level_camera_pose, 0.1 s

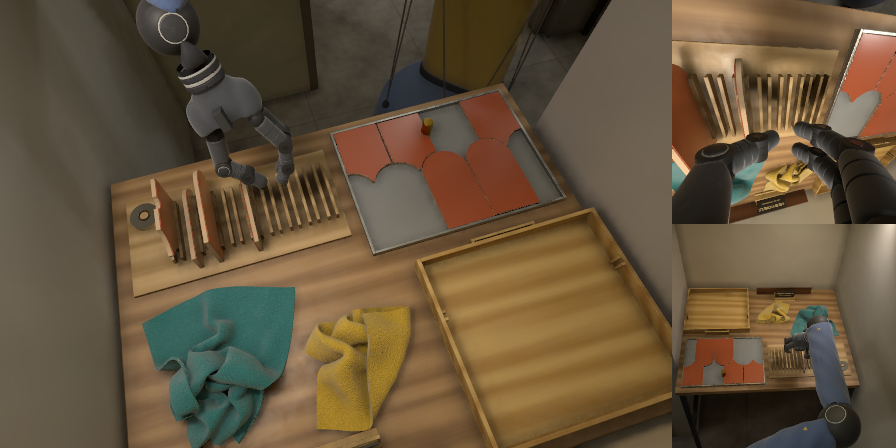R -137 600 386, 34 89 -30, 92 -26 29, 16, tips 0 -17 176, 15 22 178, -15 21 178. Base. Camera 711, -3 90 43, 100 3 0
R466650346534589470592474529016t500500500i500500500m500500500 B500500500

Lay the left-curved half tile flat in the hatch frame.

R459652340524592468595486528006t500503499i500495498m500495498
